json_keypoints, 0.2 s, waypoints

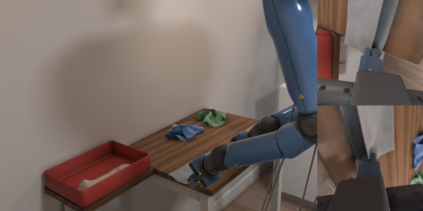R 360 -44 24, 70 9 -70, 71 1 71, 2. L 359 178 25, 69 -19 -69, -71 -1 -71, 2. Base. Camera -374 1052 702, 67 -67 -33, -72 -70 -5
{"right": {"points": [275.8, -54.6, 108.9, 352.6, -44.1, 16.6, 368.0, -43.8, 32.2]}, "left": {"points": [275.5, 200.7, 107.7, 351.2, 177.4, 16.8, 366.7, 177.7, 32.2]}, "base": [0.0, 0.0, 0.000]}

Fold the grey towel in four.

{"right": {"points": [276.7, -54.7, 109.5, 354.0, -44.2, 17.8, 368.2, -44.0, 31.9]}, "left": {"points": [276.5, 200.7, 108.3, 352.3, 177.4, 17.6, 367.2, 177.7, 32.4]}, "base": [0.0, 0.1, 0.000]}
